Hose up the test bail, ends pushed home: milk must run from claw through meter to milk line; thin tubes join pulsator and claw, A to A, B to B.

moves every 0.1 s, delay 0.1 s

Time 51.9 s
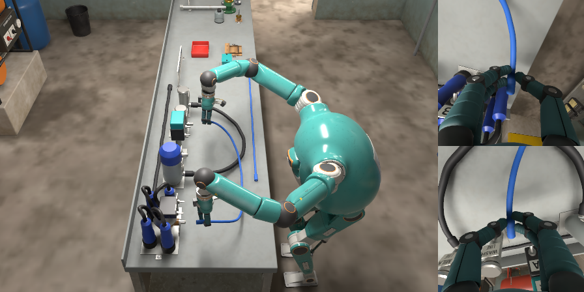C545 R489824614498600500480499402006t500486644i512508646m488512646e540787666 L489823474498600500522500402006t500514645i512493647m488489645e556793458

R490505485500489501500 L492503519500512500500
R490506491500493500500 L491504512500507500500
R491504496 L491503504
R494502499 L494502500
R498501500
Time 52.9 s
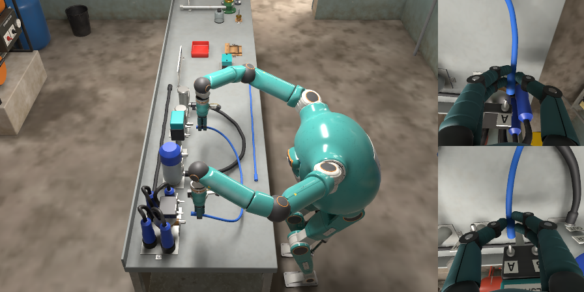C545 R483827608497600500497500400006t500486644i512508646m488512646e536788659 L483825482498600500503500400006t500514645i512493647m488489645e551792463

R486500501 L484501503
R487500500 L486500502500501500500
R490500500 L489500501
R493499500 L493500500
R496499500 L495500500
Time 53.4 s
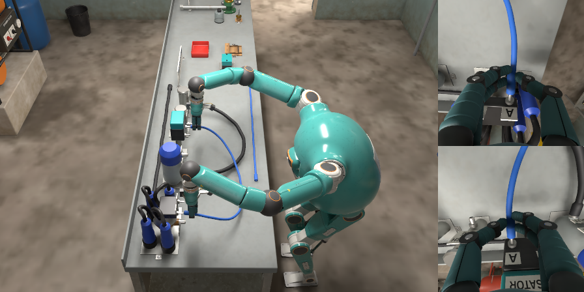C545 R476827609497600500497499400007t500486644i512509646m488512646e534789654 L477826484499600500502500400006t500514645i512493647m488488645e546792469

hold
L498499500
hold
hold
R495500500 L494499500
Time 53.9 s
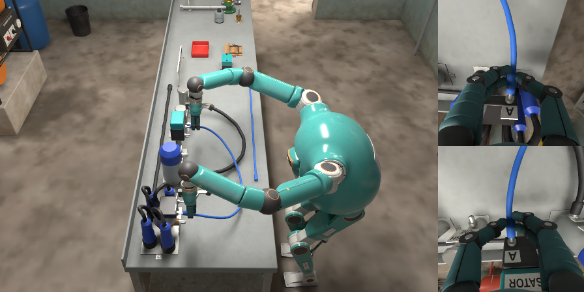C545 R475827609497600500497500400007t500486644i512509646m488512646e534789653 L475826483499600500502500400007t500515645i512493646m488488646e545792471

R491500500 L491499500
R488501500 L490500500
R487502500 L488501500
R488502500 L488501500
R487502500 L487501500
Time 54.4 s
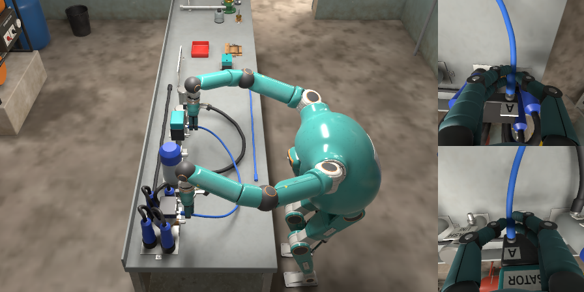C545 R473827609498600500497500400007t500486644i512509646m488512646e533789649 L473826483500600500502500400007t500515645i512493646m488488646e542792475

R486503500 L486502501
R486503500 L486503500
R488503499 L486503500
hold
hold
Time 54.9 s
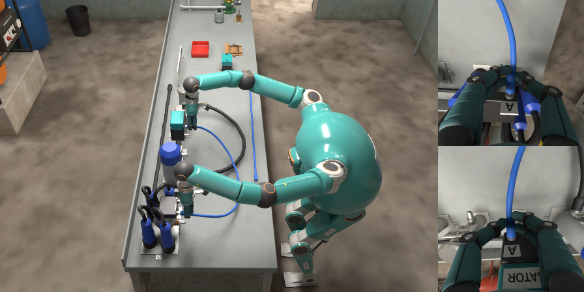C545 R472827609498600500497500400007t500486644i512509646m488512646e532789647 L473826483501600500502500400007t500515645i512493646m488488646e541792477

R487503500500501501500 L484503501
R486504500 L483503501
R485504499 L482504501
R484504499
L482504500
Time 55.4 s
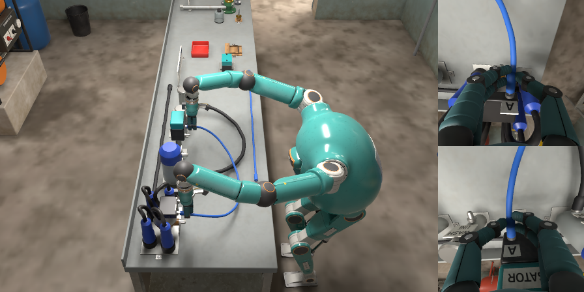C545 R472827609498600500497500400007t500486644i512509646m488512646e532790646 L472826483501600500502500400007t500515645i512493646m488488646e540792478

hold
hold
R483504499
R482505499
R481505499 L481504501
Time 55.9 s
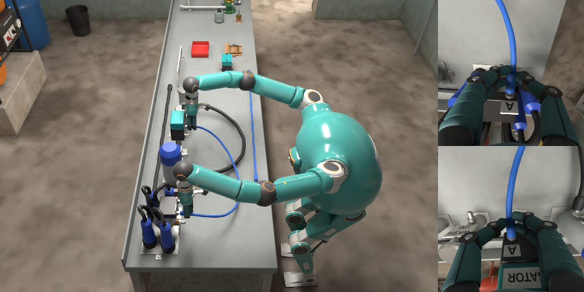C545 R471827609499600500497500400007t500486644i512509646m488512646e532790645 L472826483501600500502500400007t500515645i512493646m488488646e540792479

R480505500
hold
hold
L481505501
hold
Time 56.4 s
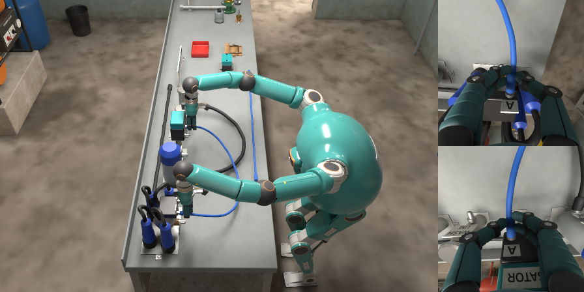C545 R471827609499600500497500400007t500486644i512509646m488512646e532790644 L472825483501600500502500400007t500515645i512493646m488488646e539792479

L480505500
L480506500
L480506501
hold
hold
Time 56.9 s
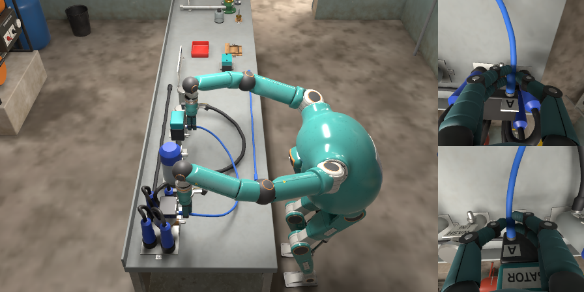C545 R471827609499600500497500400007t500486644i512509646m488512646e532790644 L471825483501600500502500400007t500515645i512493646m488488646e539792481

R487503500 L489504500
R494502500 L496503500
R499501500 L500502500
R502500500 L503501500
R502499500 L503500500
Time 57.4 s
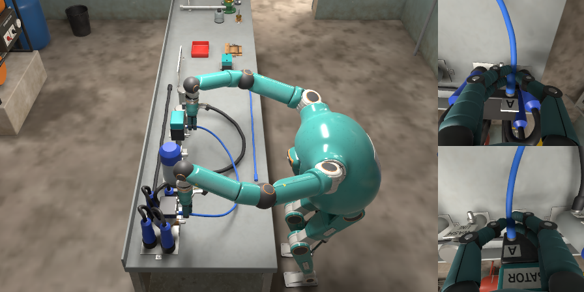C545 R472827609498600500497500400007t500486644i512509646m488512646e532789649 L471825483499600500502500400007t500515645i512494646m488488646e541792476

hold
hold
hold
L501499500 B500500500
hold
hold
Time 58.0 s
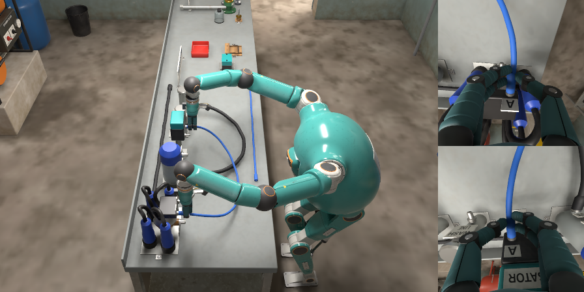C545 R472827609497600500496500400007t500486644i512509646m488512646e533789650 L471825483499600500502500400007t500515645i512494646m488488646e542792475

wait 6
Rt500528483i500477487m500477488 Lt500470482i500523487m500523488
Rt500514494i500492495m500490495 Lt500485493i500507495m500509495
Rt500496500i500508499m500505499 Lt500503500i500490500m500495500
Rt500491501i500513500m500509500 Lt500508501i500485501m500490501
Rt500490502i500514501m500510501 Lt500510501i500484501m500490500
Ri500509501 Lt500508501
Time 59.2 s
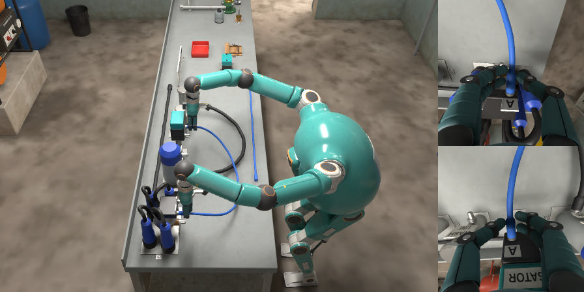C545 R472827609497600500496500400019t500481644i512517646m488518646e533789650 L472825483499600500502500400019t500519645i512484646m488482646e542792475

R500501500t500497501i500503501m500503501 Lt500503500i500496500m500497500
Rt500500499
Rt500501499 Lt500499500m500501500
Rt500501500 L500500500i500501500
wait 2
R500499500
R501493500 L502496500
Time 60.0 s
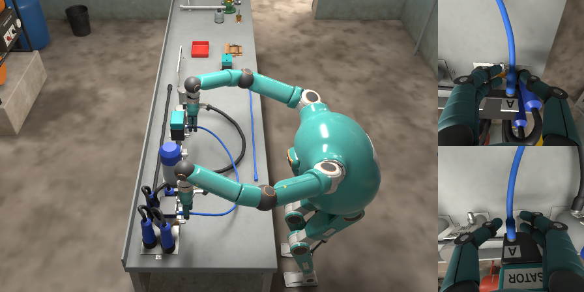C545 R472827609497600500496500400028t500477646i512522647m488523647e533789650 L472825483499600500502500400029t500524646i512477646m488477646e542792474

R503485502 L505490500
R509475508500502500500 L508479500500499500500
R515469517500505500500e510481514 L510471503500498500500e503482503
R519478530500510500500e516482531 L514476511500493500500e510482497
R520494542500513500500t500497500i500503500m500502500e518492543 L518487517500489500500t500503500i500497500m500497500e514487489
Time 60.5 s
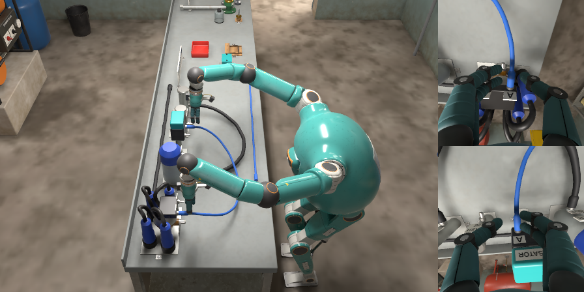C545 R477815614497600500491500400028t500477646i512522647m488523647e535784653 L475815484498600500505500400029t500523646i512477646m488478646e544787475

R520505546500515499500 L519499519500487500500e514492486
R519508546499515499500 L518505520500487500500e514493487
R519509546499515500500 L518508520501487500500i500499500e511497488
R519509546500514500500 L518509521501487500500e509499490
R519510546500514499500 L518509521501487500500
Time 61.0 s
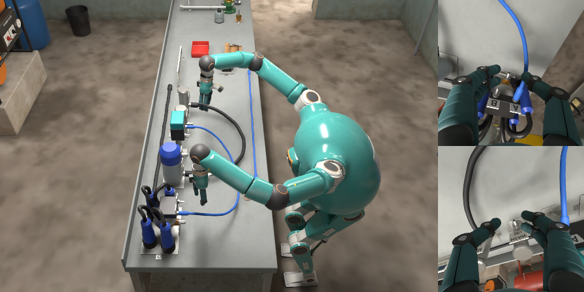C545 R488818639497600500464499407033t500474646i512525647m488525647e547784677 L486816495498600500528500404034t500526646i512475647m488475646e551783468

R519510546500514499500 L518510521501487499500
R519509546500513500500 L518510522501486500500
R518509545500513500500 L519509522501486500500
R518509546500513500500 L519509522501487500500
R518508546500513500500 L519510523500487500500
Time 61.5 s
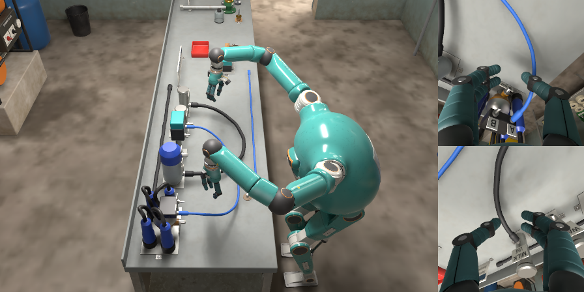C545 R499824663497600500441498419034t500474646i512525647m488525647e563787695 L496821507498600500551501414035t500526646i512475647m488475646e554783464

R519509546500513500500e532502520 L519510523500487500500
R519509546500513500500e534501518 L520509523501486500500
R519509546500512500500 L520509523501486500500
R519509546500513500500 L520509523501487500500
R519509546500513500500 L519510524500487500500
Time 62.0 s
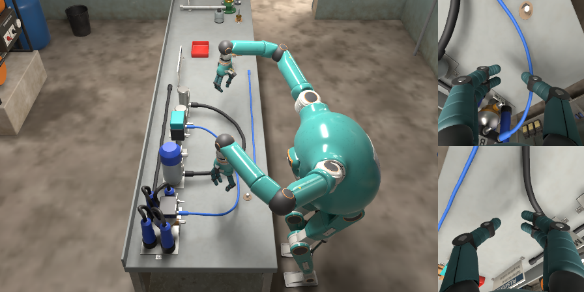C545 R510829688497600501424498435034t500474646i512525647m488525647e580789705 L507826519497600500571502430035t500526646i512475647m488475646e555783463

R519508546500513500500 L520510524500487500500
R519509546500512500500 L520510524501487500500e497494507
R519509547500512500500 L520509524501486500500
R519509547500513500500 L520509524500486500500
R518509546500513500500 L520510524500487500500
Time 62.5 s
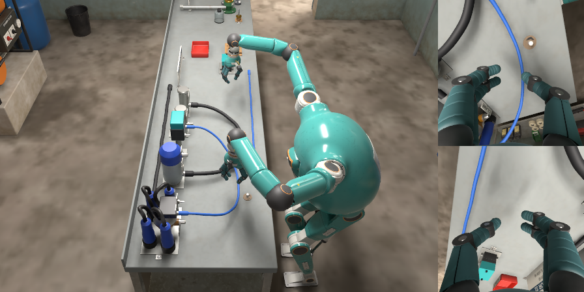C545 R521833714497600501411497455034t500474646i512525647m488525647e595791710 L518832532497600500586503450035t500526646i512475647m488475646e554781466

R518509546500512500500 L521510524500487500500e490500511
R519509545500512500500 L521510525501487500500
R519509545500512501500 L520511525501487500500
R518510546500512501500 L521511525500486501500
R518510546501511500500 L521511525500486501500
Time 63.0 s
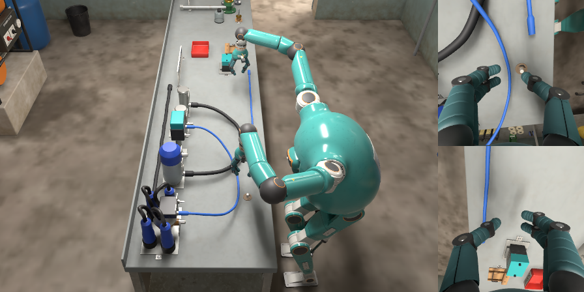C545 R532839739496600501403496478034t500474646i512525647m488525647e602791711 L529837546497600499596503472035t500526646i512475647m488475646e548780473

R518511545501511500500 L521512526500487500500
R518513544500511500500 L522514525500488500500
R517514543500509500500 L521516524501489500500
R515513537501506500500 L517515521501491500500e491497522
R511512528501504500500 L513513516500494500500e493497519
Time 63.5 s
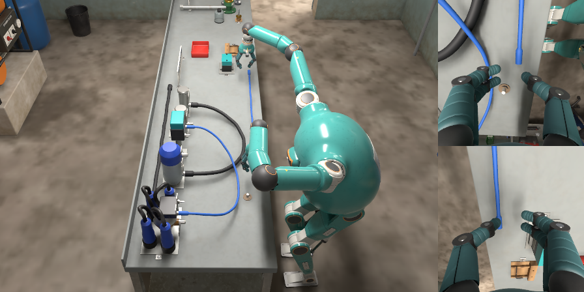C545 R542845763496600501400497496034t500474646i512525647m488525647e599793711 L541845559496600498600504495035t500526646i512475647m488475646e542778485

R507508518500503500500 L509509510500497500500
R504505511 L505506506
R502502505501501500500 L502502502
hold
hold
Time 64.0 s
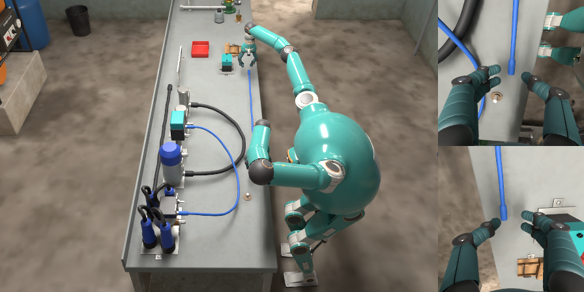C545 R545849770496600502400496500034t500474646i512525647m488525647e594795711 L545848563496600498600504499035t500526646i512475647m488475646e540777492

hold
R500501500 L500501500
R503505500 L500506501
R506510499500501501500 L500512502
R509516498 L500518502
R510521498499501500500 L500521502
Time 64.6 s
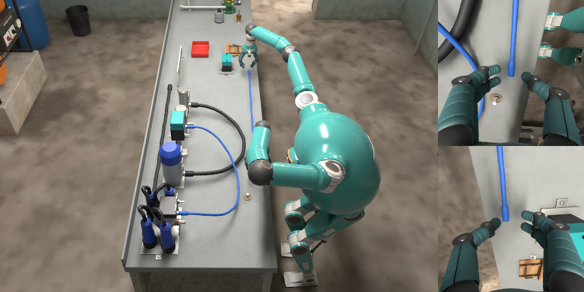C545 R546851770496600502400496501034t500474646i512525647m488525647e597795711 L545851564496600498600504499035t500526646i512475647m488475646e539778492

R507521499499501500500 L500520501500501500500
R503518499 L500517501
R500512499 L500512500
R500508500 L501507500
R499505500 L500504500
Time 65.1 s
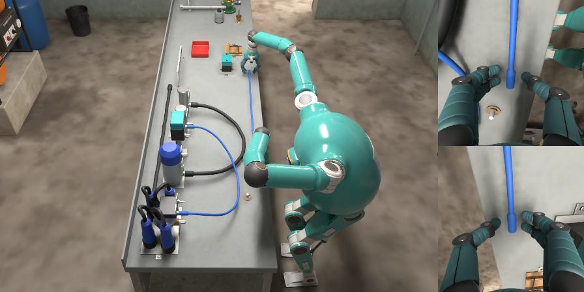C545 R549860769496600502400496502034t500474646i512525647m488525647e600795712 L545861564496600498600504498035t500526646i512475647m488475646e536784494

L500503500
R500502500
Rt500505500i500495500m500494500 L500501500t500495500i500504500m500504500
Ri500494500 Li500505500m500505500
Rt500505500m500494500 Lt500495500i500505500
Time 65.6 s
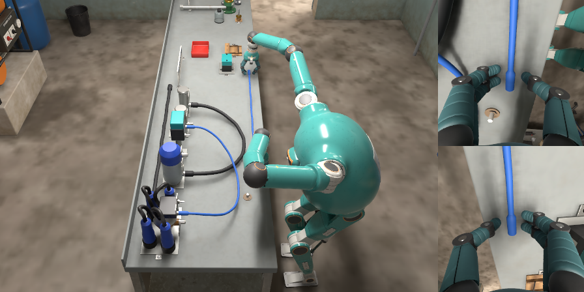C545 R549862769496600501400496502032t500475646i512525647m488524647e600795712 L545862564496600498600504498033t500526646i512475647m488475646e535784494

Rt500505500i500494500m500493500 Lt500494500i500505500m500505500
Rt500505500i500494500m500494500 Lt500495500i500505500m500505500
Rt500505500i500494500m500494500 Lt500495500i500505500m500505500
Rt500505500i500494500m500493500 Lt500495500i500505500m500505500
Rt500505500i500494500m500493500 Lt500495500i500505500m500505500
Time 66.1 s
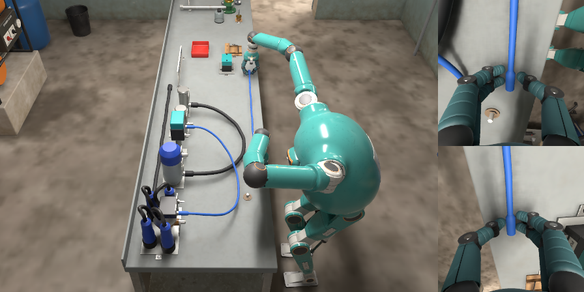C545 R549862769496600501400496502015t500483646i512516647m488515647e600795712 L545862564496600498600504498018t500518646i512483647m488483646e535784494

R500501500t500500499i500494500m500499499 Lt500495500i500505500m500505500
R500502500t500508497i500495498m500492497 L500501500t500500499i500505500m500500499
Rt500522489i500485492m500482491 Li500506500
Rt500534481i500475486m500472486 Lt500500499i500506499m500499499
Rt500536477i500472484m500469483 Lt500492497i500506497m500506498
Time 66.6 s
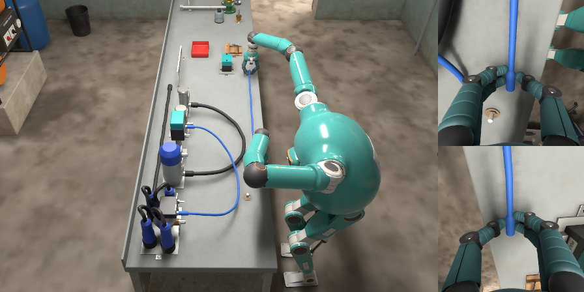C545 R549862769496600502400496502009t500485645i512511647m488512647e600795712 L545862564496600498600504498012t500516646i512488647m488485646e535784494

R500501500 L500502500t500478490i500515492m500517494
Lt500466480i500525486m500526488
L500501500t500465478i500527485m500528487
R500502500 Lm500527486
hold
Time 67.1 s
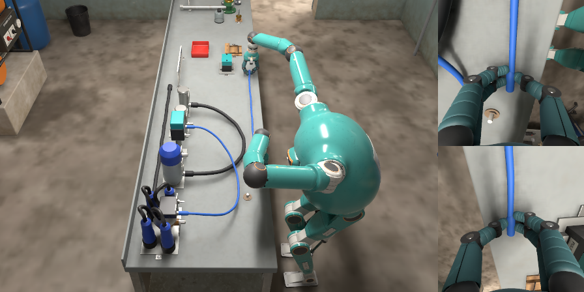C545 R549863769496600502400496502006t500487644i512511646m488511647e600795712 L545862564496600498600504498007t500512644i512490646m488487646e535785494

R500501500 L499501500
hold
hold
R500502500 L500502500
hold
L500501500
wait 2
R500494500 L499494500
R500485500 L499484500
R499469500500498500500 L499468499500501500500
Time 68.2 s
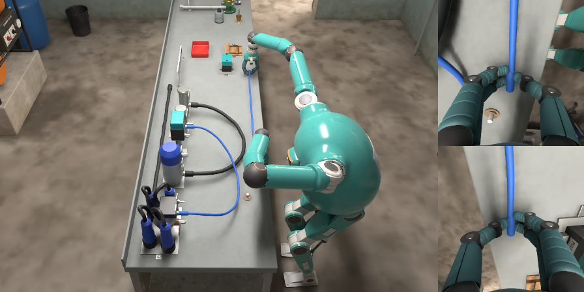C545 R549862769496600501400496502006t500487644i512511646m488511647e600795712 L545862564496600498600504498007t500512644i512489646m488487646e536784494

R498456498500496500500 L499455497500503500500
R495451492500493500500 L496451492500507500500
R489454484500488500500 L492455487500512500500
R484460476500485500500 L488461483500515500500e515490479
R481468470500483500500 L485468480500516499500e514494480
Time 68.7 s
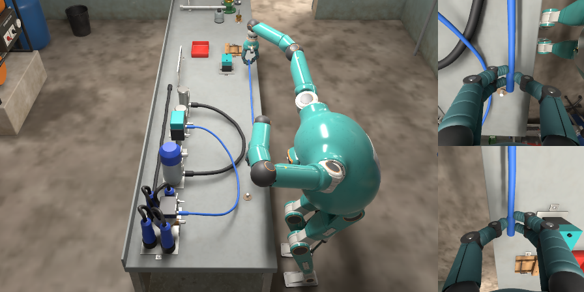C545 R547840765495600501401495491006t500487644i512511646m488511647e600793711 L543840561496600499599504487007t500512644i512489646m488487646e542776488

R481475465500482500500 L484474478500517500500
R481479460500482500500 L484479476499517500500
R482483456500484500500 L484483475499515500500
R482487454500486500500 L484487474500514500500
R483490452500487500500 L484490472500513500500
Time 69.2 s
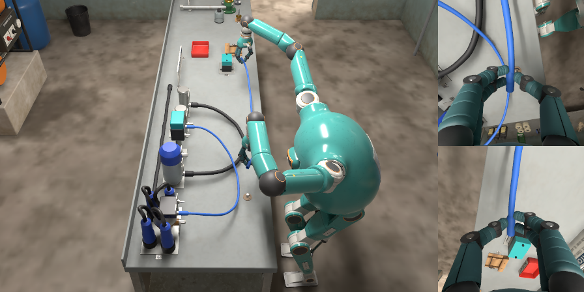C545 R536827746495600500408496460006t500487644i512511646m488511647e601791710 L534826549496600500591504458006t500512644i512489646m488487646e548776476

R484491452499487500500 L485492472500512500500
R485493452499488499500 L486493472500511500500
R485495451499489499500 L486494472499511500500
R485496450499490500500 L486495472499510500500
R486496451500490500500 L486497473500510500500e512503487
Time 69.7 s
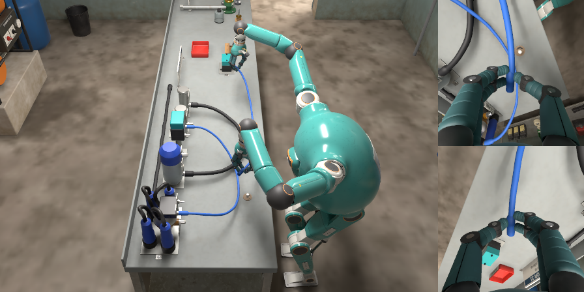C545 R527822719496600499420496440006t500487644i512511646m488511647e598790710 L526821534496600501579504439006t500512644i512489646m488487646e554780466

R487497451500490499500 L486497473500509500500
R486497451500490499500 L486497473499509500500
R486498451500490500500e478498494 L486498474499509499500
R486498451499490500500e477496492 L486498475499509499500
R486498450499490500500 L486498476500510500500
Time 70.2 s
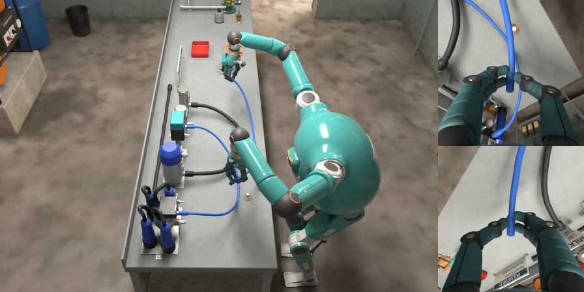C545 R519820692497600499433497426006t500487644i512511646m488511647e588790708 L518820519497600501567503426006t500512644i512489646m488487646e559782459

R486499450500490499500 L486499478500510500500
R485499451500490499500 L485499480500510500500
R485500452500490500500 L484499482499510500500
R485500451500490500500 L485500483499510500500
R484500451500489500500 L485500485499510500500
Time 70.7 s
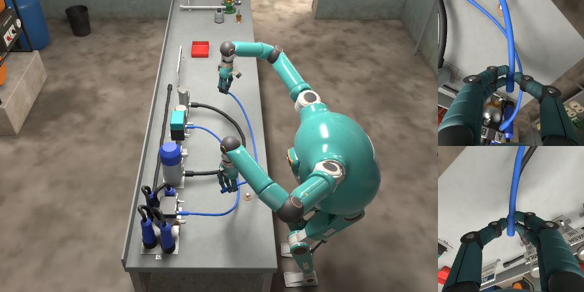C545 R510820665498600499448498415006t500487644i512511646m488511647e571790701 L510819507498600501552502415007t500512644i512489646m488487646e561785457

R484501451500489500500 L484500486500510500500
R484502451500489500500e469495472 L483501488500511500500
R484502451500489500500e473490470 L484501490499511500500
R483502451500488500500e474489467 L484502491499511500500
R483502451500488500500 L483502493499511500500
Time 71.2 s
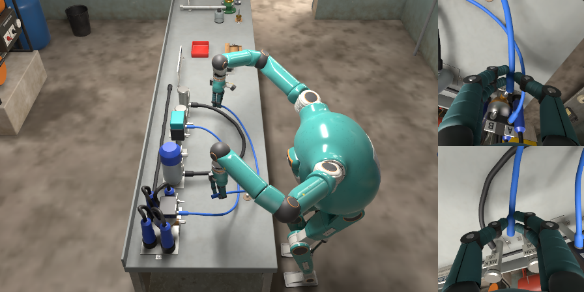C545 R501820639498600500467499406006t500487644i512511646m488511647e554788687 L501819500498600501535501406007t500512644i512489646m488487646e558787458

R483503452500488500500 L482503495499511500500
R482504452500488500500 L482503497499511500500
R482504452500489500500 L482503497500511500500
R482504451500489500500 L482503497500511500500
R482505453500489500500 L482504497500511501500
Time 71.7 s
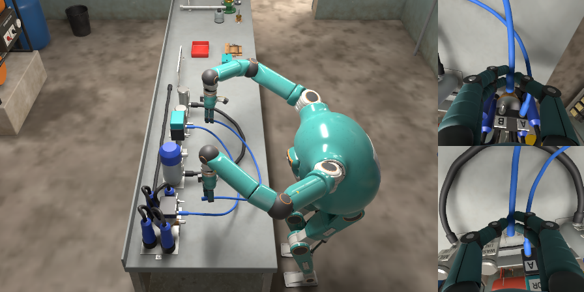C545 R491822613499600500488500401006t500487644i512511646m488511647e539787666 L491821498499600500514500401007t500512644i512489646m488487646e553788463

R483507463500491501500e488500461 L483505498500508501500
R485509474500494501500e493501472 L485507499500506500500e492499509
R489509487e496503484 L489507500e494499507
R493507496499499500500 L492505501
R496504500 L496504500
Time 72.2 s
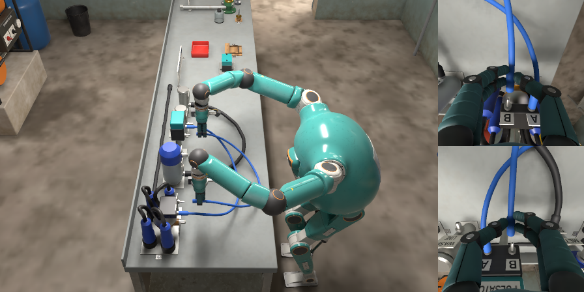C545 R482826595499600501502501400006t500487644i512511646m488511647e533788647 L483824497499600500500500400007t500512644i512489646m488487646e548788467

R499501500
hold
hold
R494499500 L493499501
R487498499500500501500 L487499501
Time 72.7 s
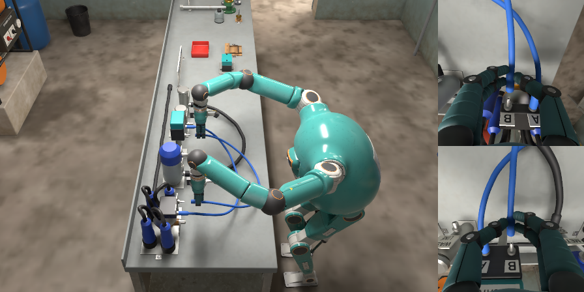C545 R481827595499600500503500400006t500487644i512511646m488511647e532788647 L482825497498600500501500400006t500512644i512489646m488487646e548789468

R484498499 L484500501
R485499499 L485500500
R489500500 L489500500
R494500500 L493500500
R497500500
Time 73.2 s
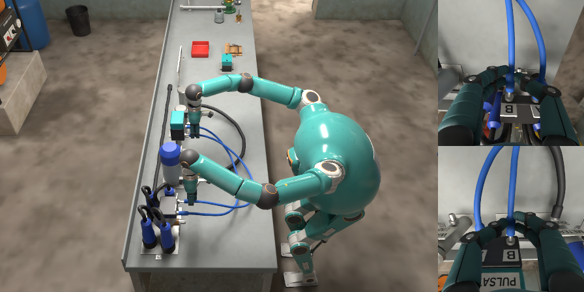C545 R474826595498600500503500400007t500487644i512511646m488512647e531789640 L475825497499600500501500400007t500512644i512489646m488487646e543789474

hold
L499499500500500501500
hold
hold
R494500500 L495499500
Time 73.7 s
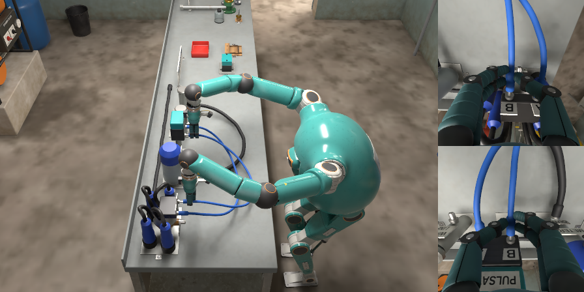C545 R474826595498600500503500400007t500487644i512512647m488512647e531789639 L474825497498600500501500400007t500512644i512489646m488486646e543789475

R489501500 L490500500
R486502500 L486501500
R486503500 L485502500
R486503500500500501500 L486501500
R484504500 L485502500
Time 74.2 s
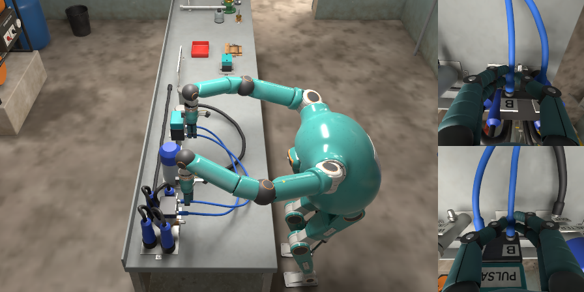C545 R472826595499600500503500400007t500487644i512512647m488512647e531789634 L472825497499600500501500400007t500512644i512489646m488486646e540790479

R484505500 L484503500
R486504499 L487502500
hold
hold
R491503500 L492502500
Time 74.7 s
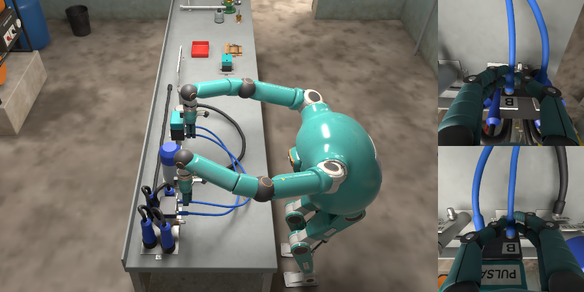C545 R471826595499600501504501400008t500487644i512512647m488512647e531789630 L470825497499600500500500400008t500512644i512489646m488486646e538790482

R497502500 L496501500
R501501501 L500500500
R503500501 L502500500
R503500501 L502500500
L502499500
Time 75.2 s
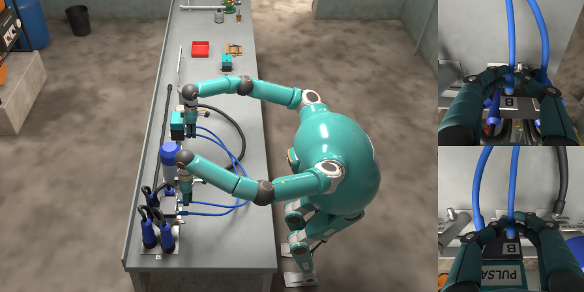C545 R471826595498600500503500400007t500487644i512512647m488512647e531789636 L471825497498600500500500400007t500512644i512489646m488486646e540790478

hold
hold
R501499500500500500500 B500500500
hold
hold
hold
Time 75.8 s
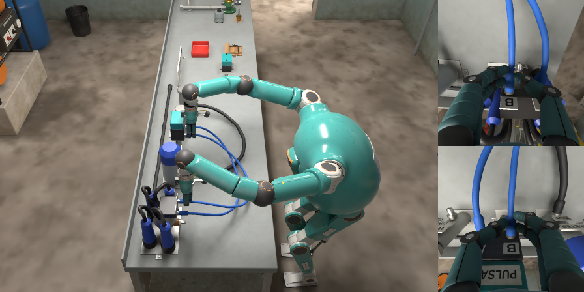C545 R471826595498600500503500400007t500487644i512512647m488512647e531789637 L471825497498600500500500400007t500512644i512489646m488486646e540790478

Rt500532481i500474486m500471484 Lt500469481i500526486m500527487
Rt500519490i500485492m500483491 Lt500482490i500514492m500516492
Rt500500498i500502498m500501497 Lt500501499i500497498m500500498
Rt500490501i500510500m500509499 L502500500t500511501i500489500m500493500
Rt500489501i500511500m500510499 Lt500512502i500489501m500492501
Rt500489502i500510501m500510501 Lt500512502i500490501m500492501
Rt500496501i500504501m500504501 Lt500504501i500496501m500497501
Li500499500m500499500
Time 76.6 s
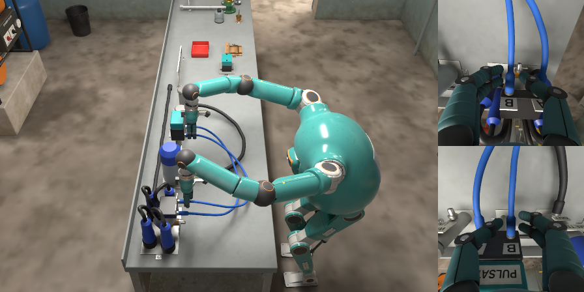C545 R471826595498600500503500400028t500477645i512522646m488522646e531789637 L471825497498600500501500400028t500523646i512478646m488478647e541790478

Rt500502500i500499500m500499500 Lt500498500m500501500
Li500501500
Rt500501500
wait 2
R502494500 L500496500
R506486501500501499500 L500490500
R511474504500504500500 L503482500
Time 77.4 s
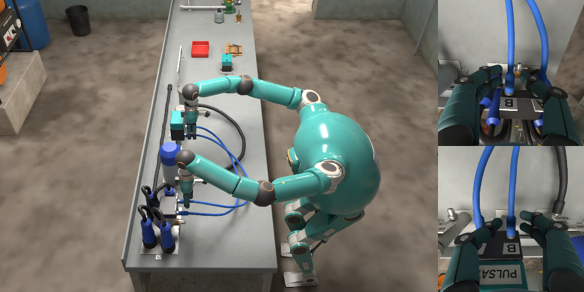C545 R471825595498600500503500400028t500477646i512523647m488523647e531789637 L471824497498600500501500400028t500523646i512478647m488478647e541790478

R515467506500508501500 L506476501
R518476510501513502500e509481520 L510473503500498501500
R519492512501517502500t500496500i500504500m500504500e509486529 L512476505499496501500t500504500i500496500m500496500e509485498
R518502514500519502500t500493500i500507500m500507500 L515483507499493502500t500507500i500493500m500493500e513485491
R517505514500518503500i500506500m500506500 L516490509500491503500e515488486
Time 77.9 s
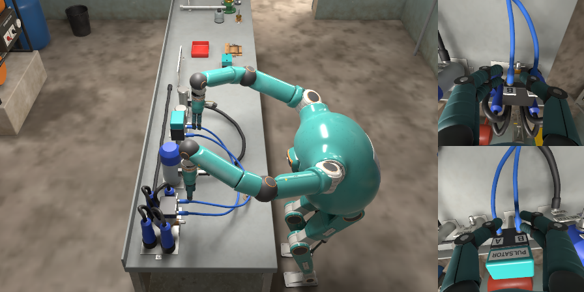C545 R478814598496600501488501401028t500477646i512523647m488523647e535781645 L474814497497600500503500400028t500523646i512478647m488478647e543783479

R517507514501518503500 L517496509500491503500
R517507514501519502500 L517499510500491503500
R517507514501519502500 L516500511500490503500
R517506514501519502500 L516499510499490503500
R518507515502519502500 L517499510499491503500
